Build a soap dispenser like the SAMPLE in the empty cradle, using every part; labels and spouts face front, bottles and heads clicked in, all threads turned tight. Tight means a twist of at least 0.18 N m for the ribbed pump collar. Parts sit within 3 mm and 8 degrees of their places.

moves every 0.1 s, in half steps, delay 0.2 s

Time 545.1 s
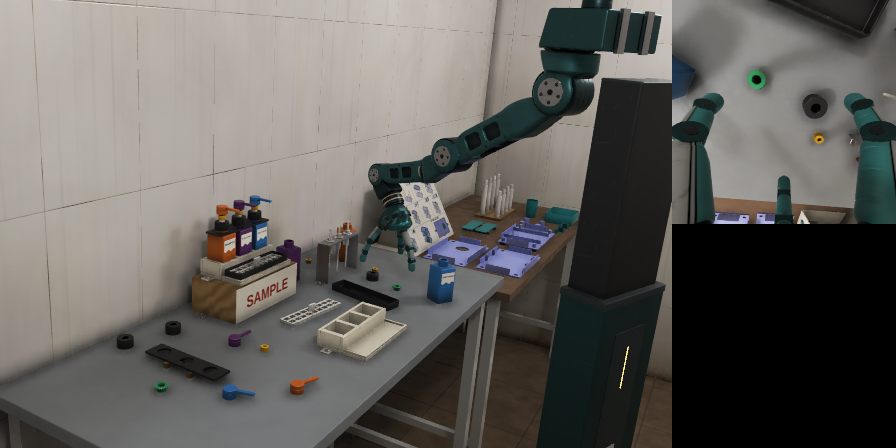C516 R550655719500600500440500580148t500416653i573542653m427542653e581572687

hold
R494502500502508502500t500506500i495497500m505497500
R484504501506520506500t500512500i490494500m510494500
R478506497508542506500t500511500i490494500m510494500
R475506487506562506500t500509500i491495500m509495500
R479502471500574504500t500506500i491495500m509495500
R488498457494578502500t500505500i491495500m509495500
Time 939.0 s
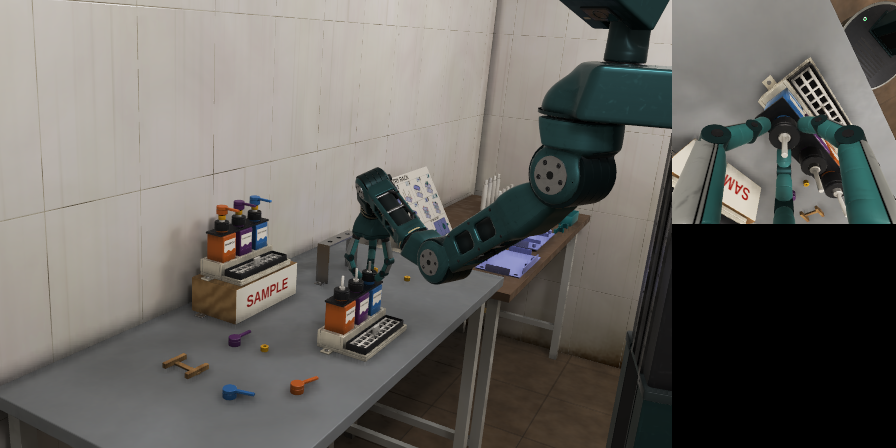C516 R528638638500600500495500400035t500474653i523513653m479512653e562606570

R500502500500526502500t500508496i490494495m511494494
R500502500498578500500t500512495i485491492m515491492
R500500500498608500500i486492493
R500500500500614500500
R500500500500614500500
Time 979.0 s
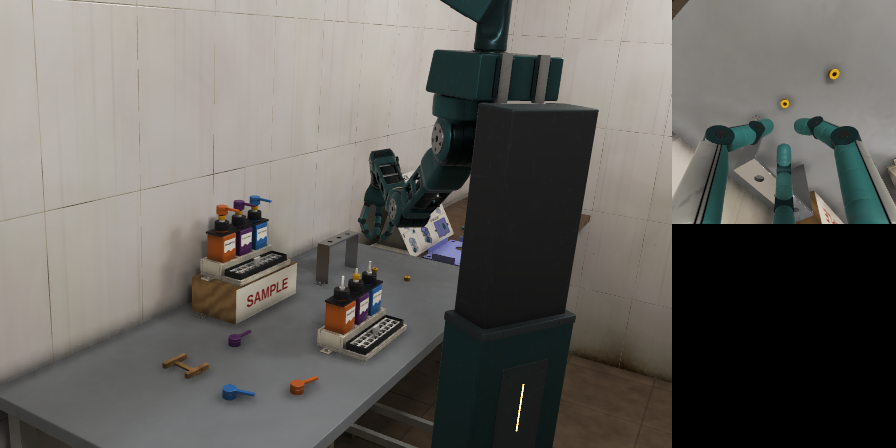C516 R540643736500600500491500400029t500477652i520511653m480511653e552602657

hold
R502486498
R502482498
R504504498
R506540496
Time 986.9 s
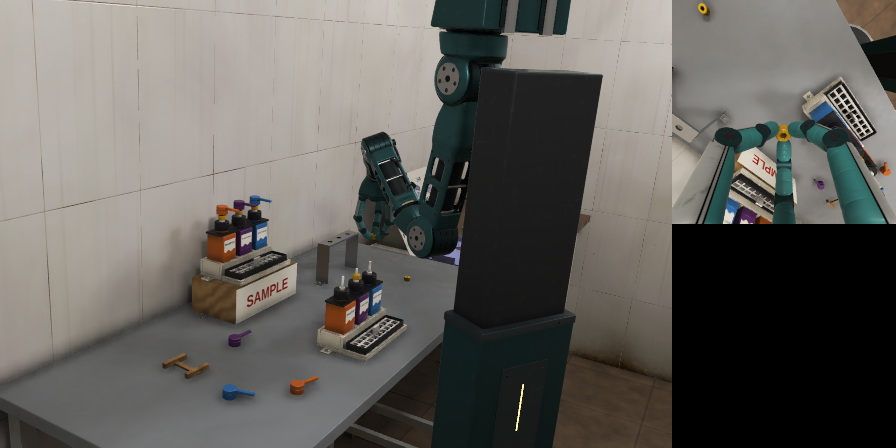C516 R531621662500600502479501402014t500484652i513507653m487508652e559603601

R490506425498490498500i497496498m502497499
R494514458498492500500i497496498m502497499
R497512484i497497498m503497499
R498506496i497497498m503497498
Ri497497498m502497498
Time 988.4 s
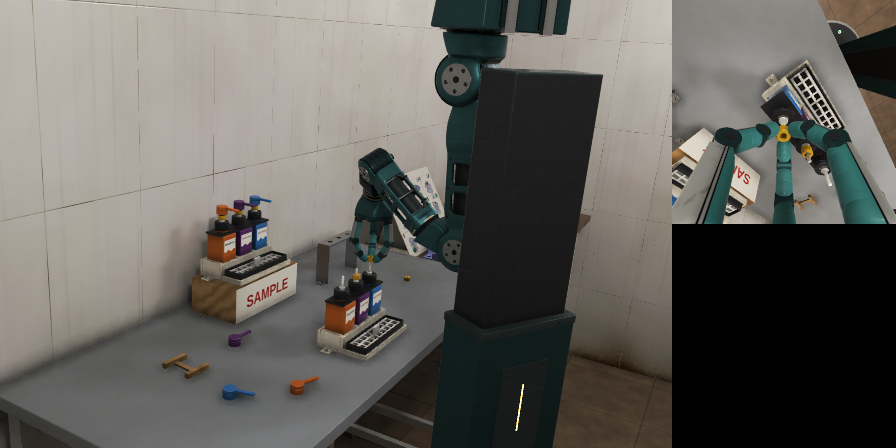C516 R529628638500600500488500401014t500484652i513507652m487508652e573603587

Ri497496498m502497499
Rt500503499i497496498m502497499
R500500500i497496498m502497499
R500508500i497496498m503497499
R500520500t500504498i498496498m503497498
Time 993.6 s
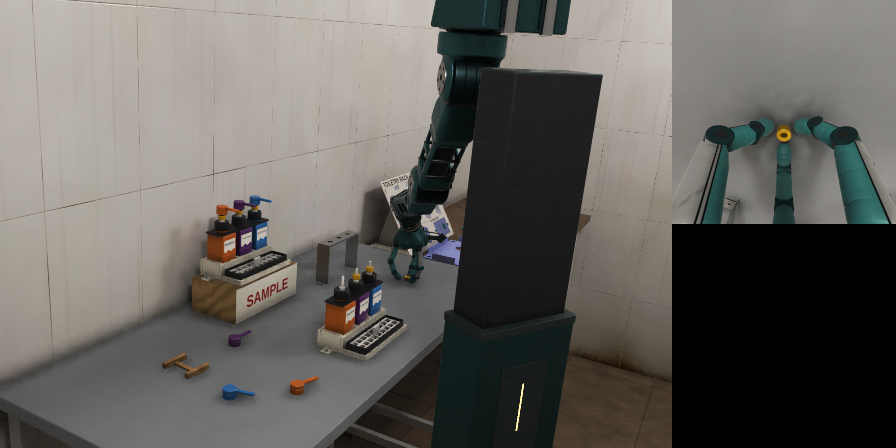C516 R563669721500600500451500413030t500477653i520511653m480512653e560584646

Rt500505500i494497500m505497500
Rt500505500i494497500m505497500
Rt500505500i494497499m505497499
Rt500501500i497498499m502499499
Rt500503498i494497497m505497497
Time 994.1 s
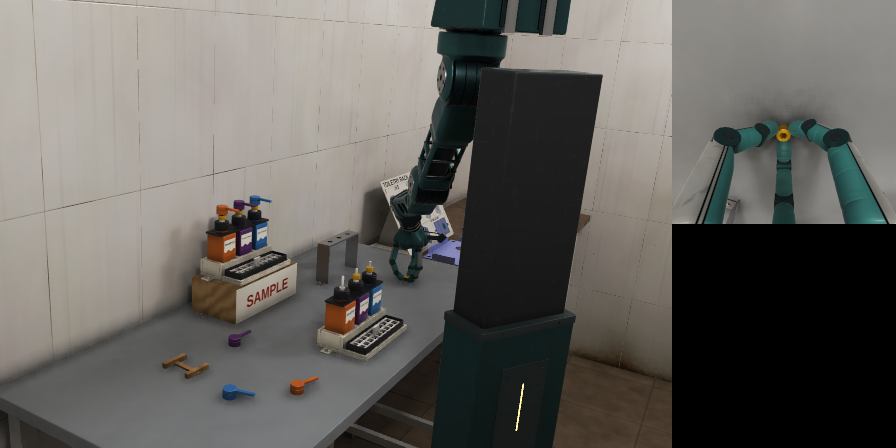C516 R563669721500600500451500413016t500484653i513508653m486508653e560584646

hold
Rt500504498i495497497
hold
hold
R500486500
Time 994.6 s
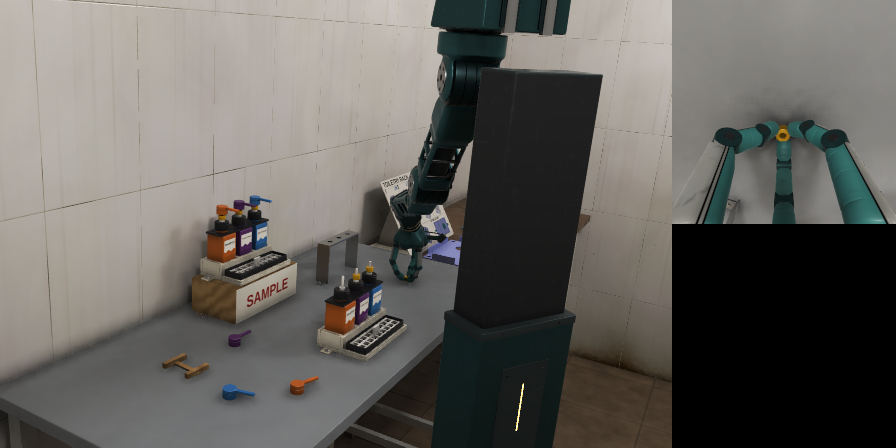C516 R563669721500600500451500413013t500484653i512507653m487508653e561584646

R500472500
R500464498
R500466498
R500480500
R500494500
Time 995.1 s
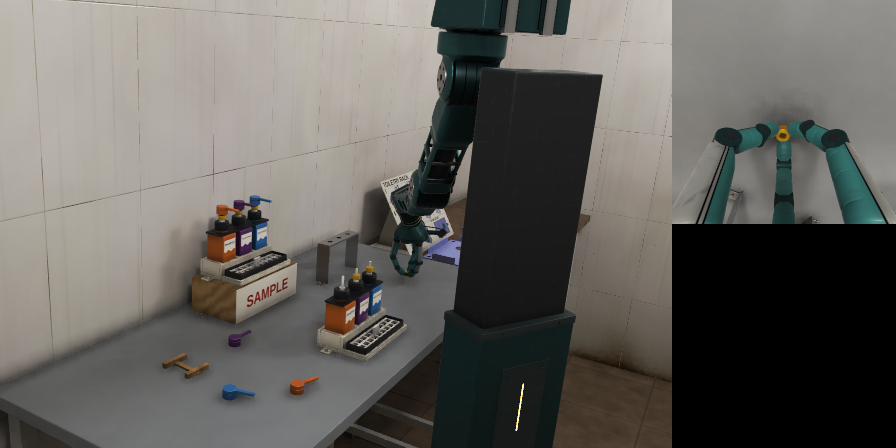C516 R563664721500600500451500413013t500484653i512507653m487508653e561587643

hold
hold
B500500501
B498500508
B494500523
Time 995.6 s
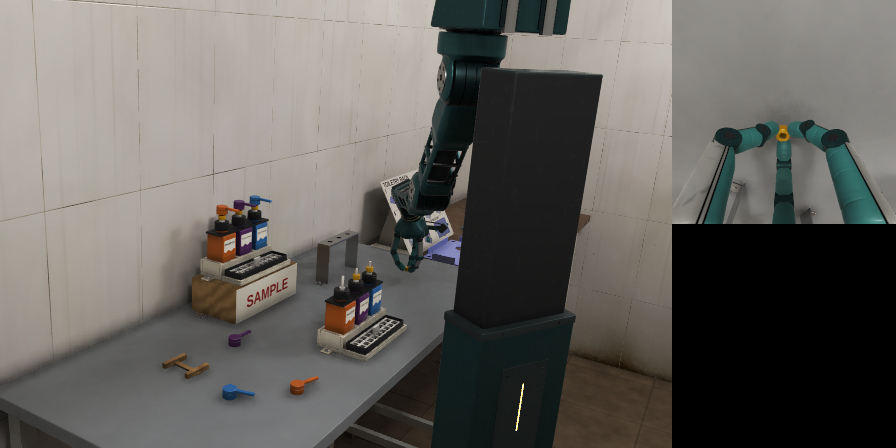C516 R563662721500600500451500413013t500484653i512507653m487508653e561587642

B489500539
R498498496 B485499552
R498498496 B482499562
B480499568
B480499569
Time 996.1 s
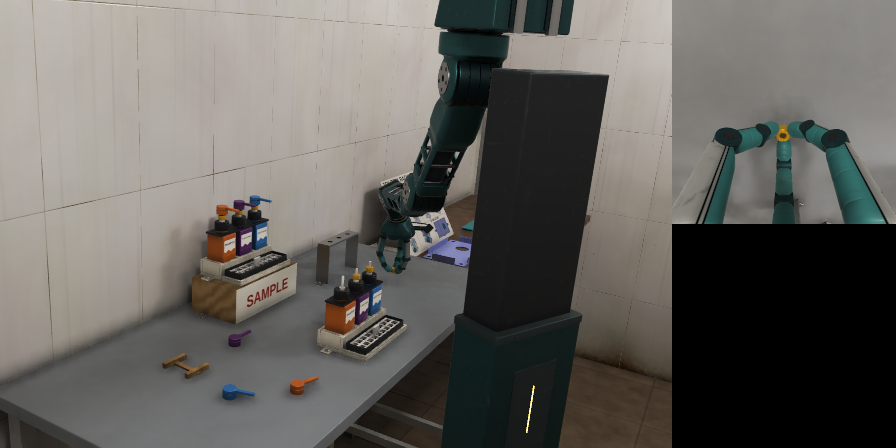C516 R550662716500600500460500408013t500484653i512507653m487508653e556587637

R500500500 B481499568
Rm503497498 B482499562
Rm503497498 B485499552
Ri496497497m503497498 B489500539
Ri496497497m503496498 B494500524
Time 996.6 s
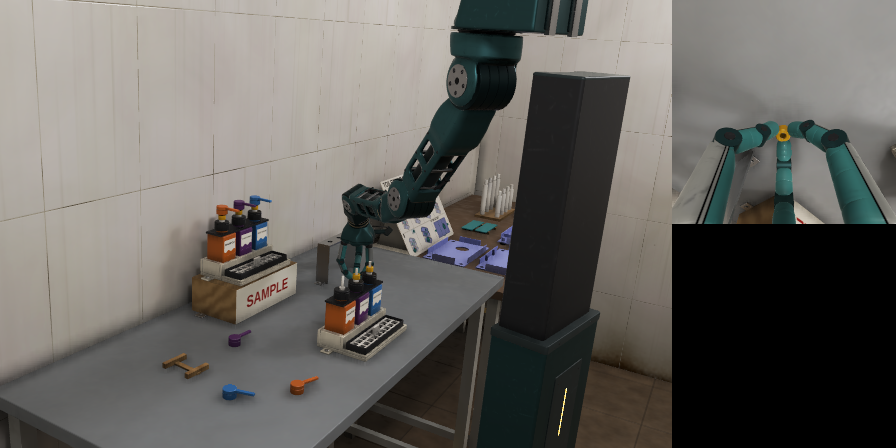C516 R521662696500600500484500401013t500484653i512507653m487508653e547587622

R502502504i496497498m503496498
Ri496497498m503496498
Rt500504498i496497498m503496498
Ri496496498m503497498
Ri496496498m503497498
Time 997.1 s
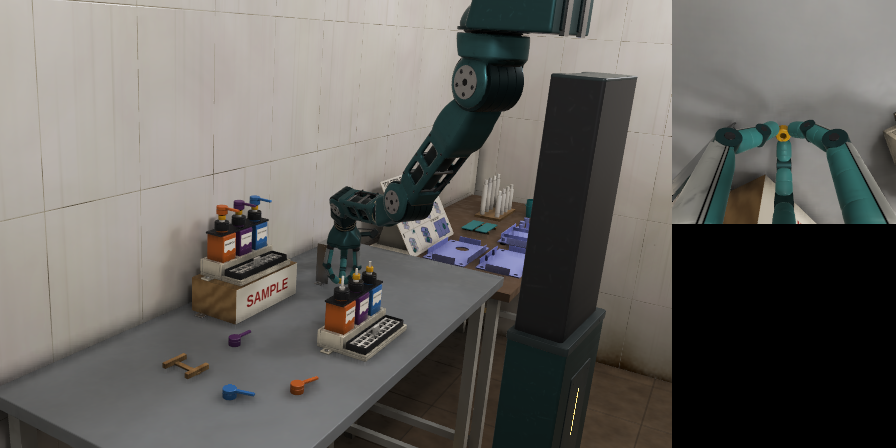C516 R514662689500600500492500400014t500484653i512507653m487508652e545587617

Ri496497498m503497498
Ri496497498m503496498
Ri496497498m503496498
Ri496497498m503496499
Ri496497498m503496499
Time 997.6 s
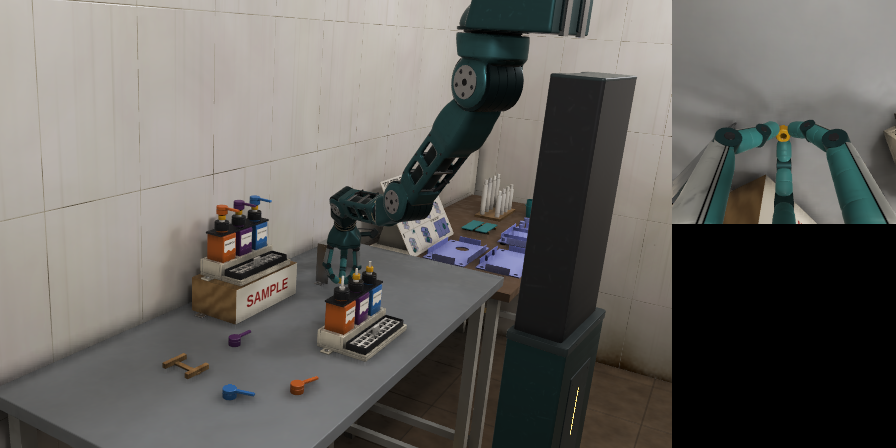C516 R514662689500600500492500400013t500484652i512507653m487508652e545587617

R500494494i496497498m503496498
R499480480500498500500i496497498m504496498
R498462462500496500500i496497498m504496498
R499440440500492500500i496497498m503496498
R498424420500490500500i496497498m503496498
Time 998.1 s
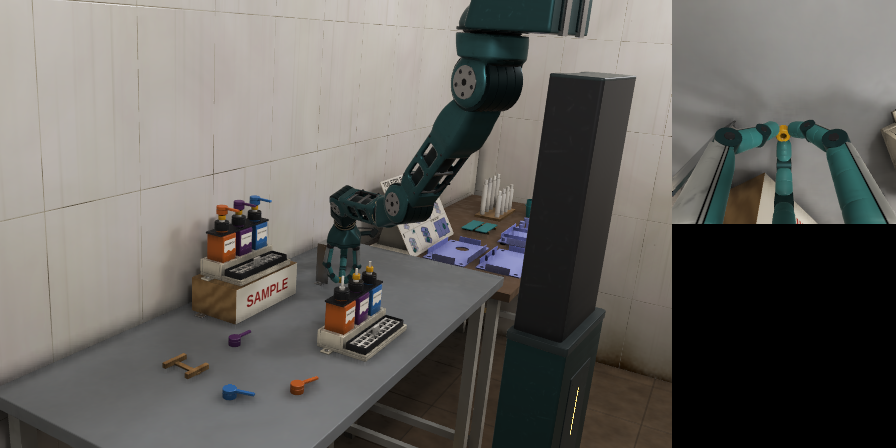C516 R514660688500600500493500400013t500484652i512507653m487508653e546589614

R499416406498488500500i496497498m503496498
R497416398498484500500i496497498m503496498
R495428390498482500500i496497498m503496498
R496442382498480498500i496497498m503496498
R496452376498476498500i496497498m503496498
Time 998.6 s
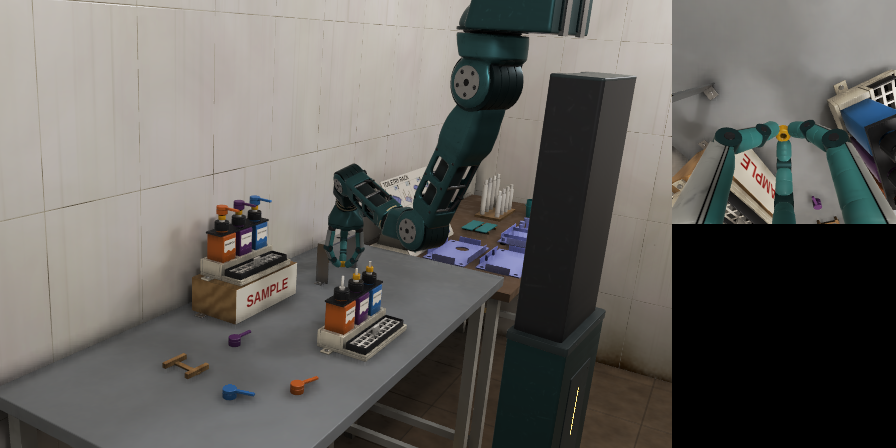C516 R513640666500600501503501400013t500484652i512507653m487508653e553598597

R496456374496472498500i496497498m503496498
R498456372496470500500i496497498m503496498
R498456372498468500500i496497498m503496498
R496464380498466500500i496497498m503496498
R495474394496466498500i496496498m503496498
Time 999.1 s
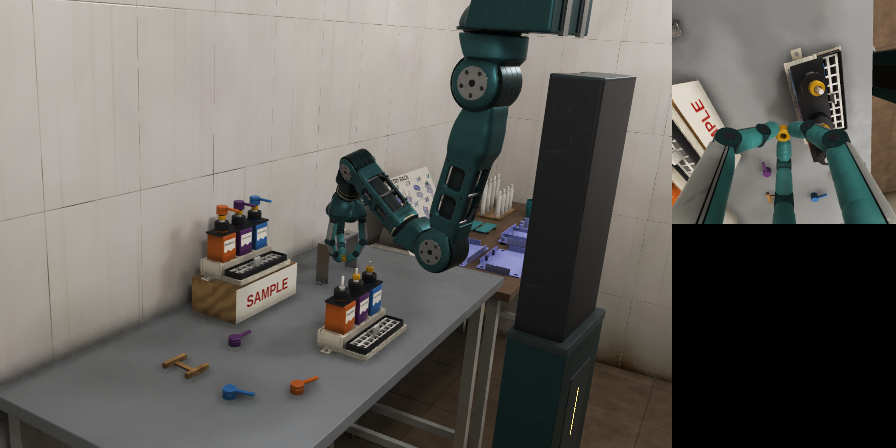C516 R512627634500600501525501403013t500484652i512507653m487508653e561603581

R498490428496474498500i496496498m503496498
R498506460498486500500i496496498m503496498
R499508484498494500500i496496498m503496498
R500504496i496496498m503496498
Ri496496498m503496498
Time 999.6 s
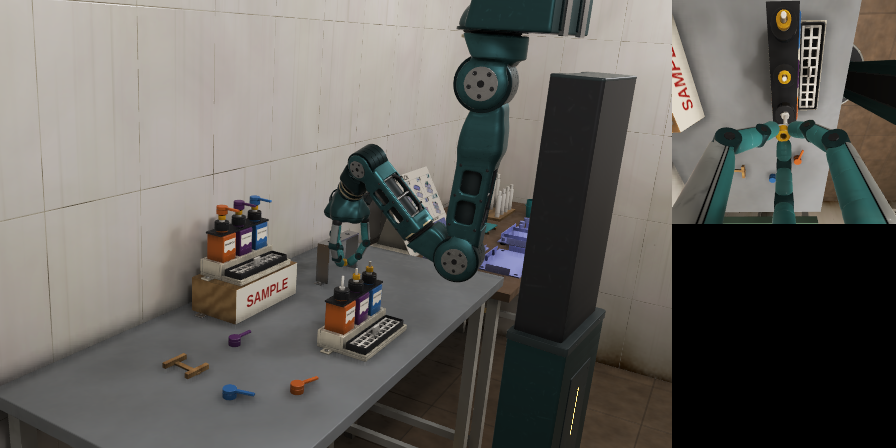C516 R512622610500600501548501412013t500484652i512507653m487508653e569604574

Ri496496498m503496498
R500502500i496496498m503496498
R500516500i496496498m503496498
R502530502i496496498m503496498
R502526502i496496498m503496498
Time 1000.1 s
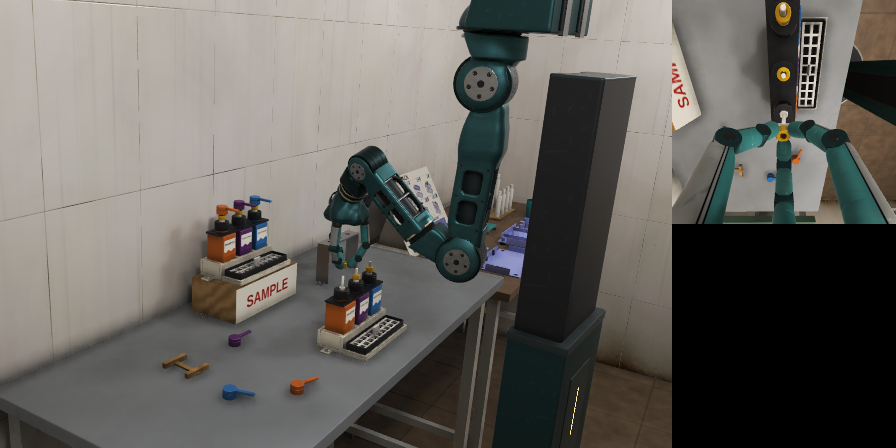C516 R512622610500600500549500413013t500484652i512507653m487508653e569604574

R500516502i496496498m503496498
R498512500500500502500i496496498m503496498
R500510500i496496497m503496498
Ri496496497m503496498
R500502500i497496497m503496498
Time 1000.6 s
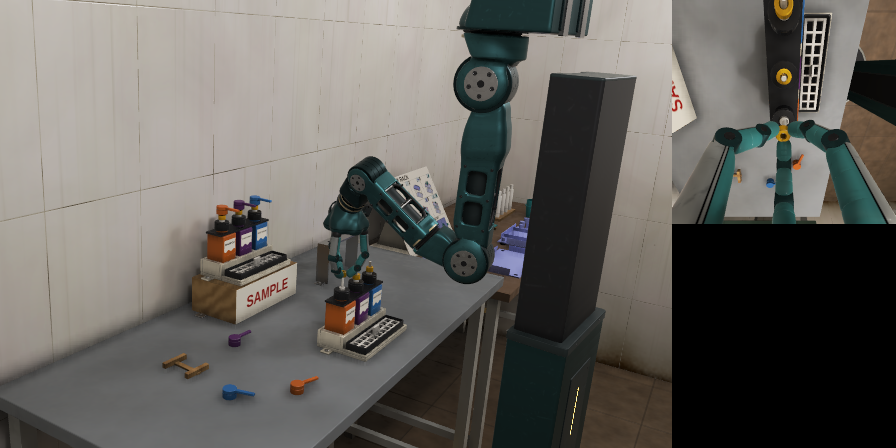C516 R512628610500600500548500413013t500484652i512507653m487508653e572604572

Ri497497498m503496498
Ri497496498m503496498
R500502500i497496498m503496498
R500510500i497496498m503496498
R500520500i497496498m503496498
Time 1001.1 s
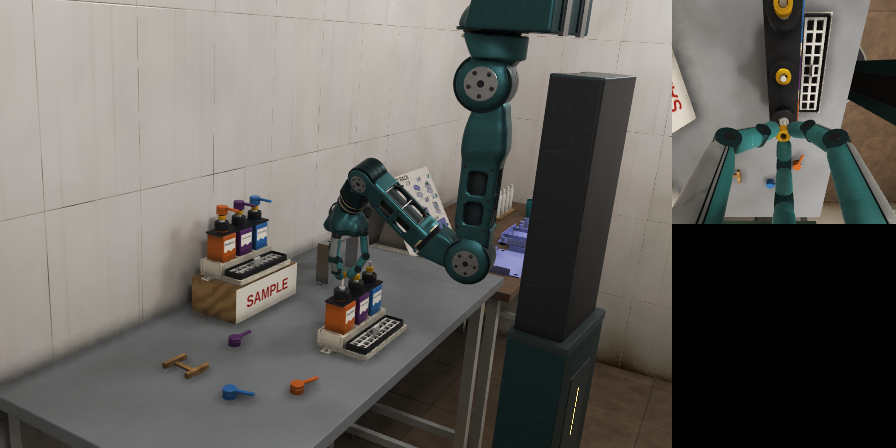C516 R512628610500600500548500413013t500484652i512507652m487508653e573604572

R500524500i497496498m503496498
R500520500t500503499i498497499m502497499
R500512500t500501500i499499500m501499500
Rt500499500i501500500m499500500
Rt500499500i501501500m499501500
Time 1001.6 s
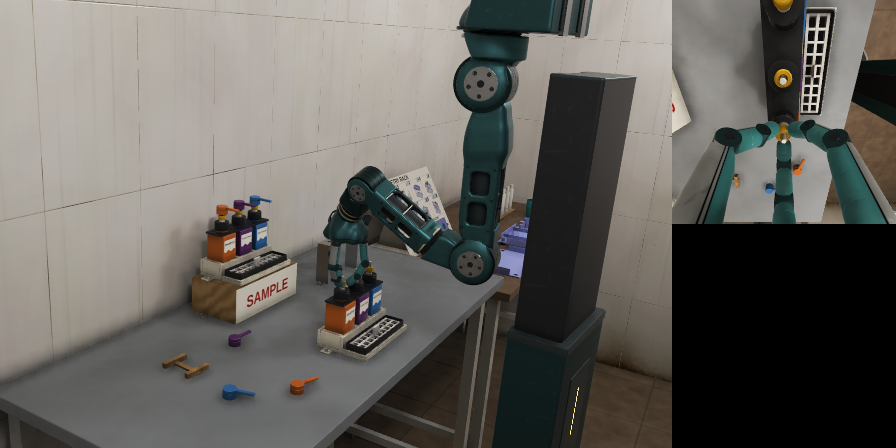C516 R512633610500600500549500413014t500484652i513507653m487508653e575604571

Rt500498500i502501500m498501500
Rt500497500i502501500m498501500
Rt500496500i504502500m496502500
Ri504502500
hold
hold
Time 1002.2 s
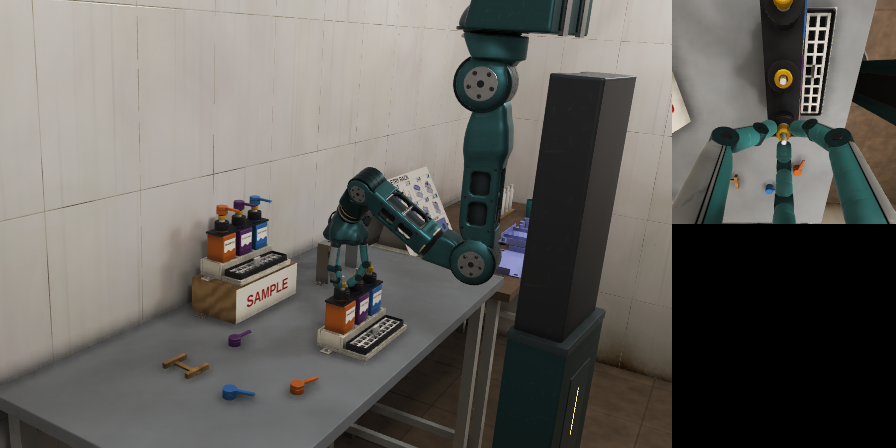C516 R512633610500600500549500413021t500481653i515509653m484509653e576604571

hold
hold
R498484498
R492468492500496500500
R473458471500484500500
R453456446500470500500t500498500i502501500m498501500
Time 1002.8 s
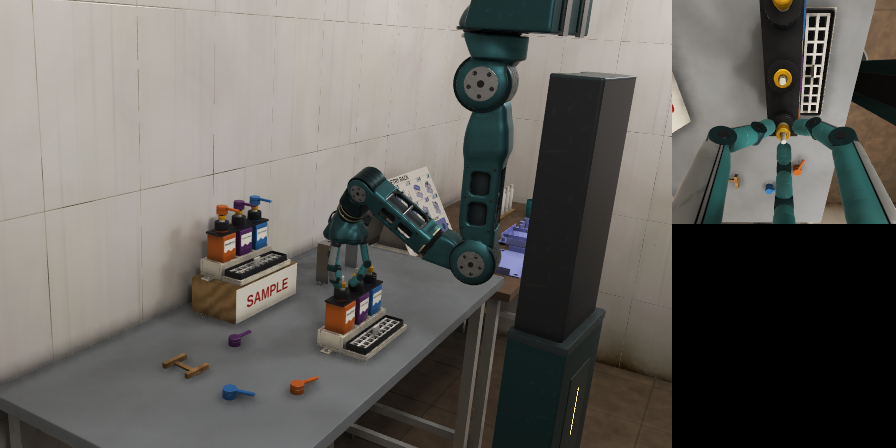C516 R512632610500600500548500413026t500479653i518511653m482511653e575604571

R434462421500460498500t500492500i507504500m494504500
R422474406498456498500
R419496402498458500500m495503500
R421518404498462502500
R424544410498466502500
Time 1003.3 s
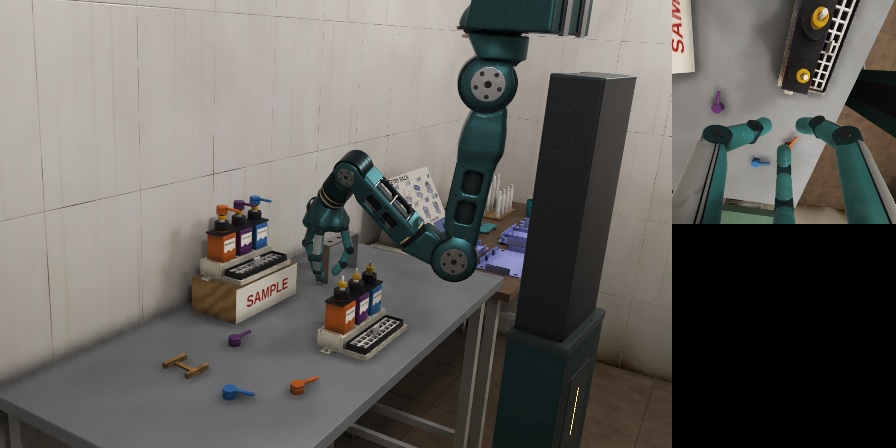C516 R498622594501600501571500429037t500473653i523513653m477513653e563604574

R428564414498470500500
R430576416498472500500
R430580416498474502500
R432580419498478502500
R432580419498480502500
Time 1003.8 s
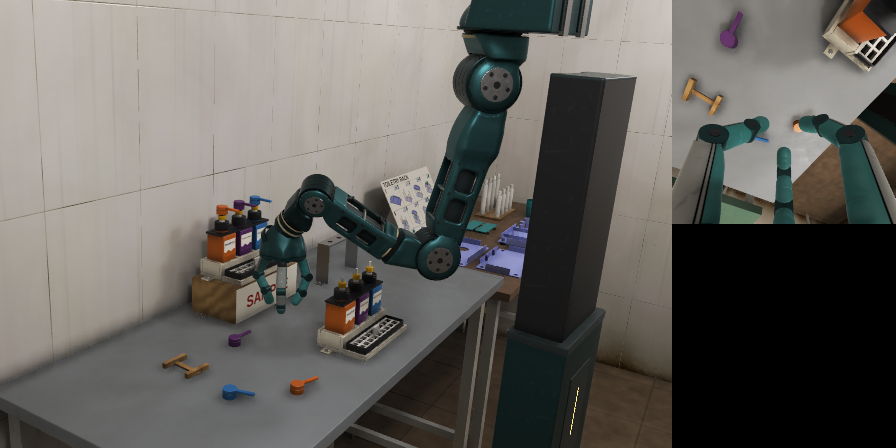C516 R478634570501600501589499454041t500471653i525515653m475514653e553602570

R436580423498482504500
R443576431498486504500
R460562454498492502500
R479544477498496502500
R492524494
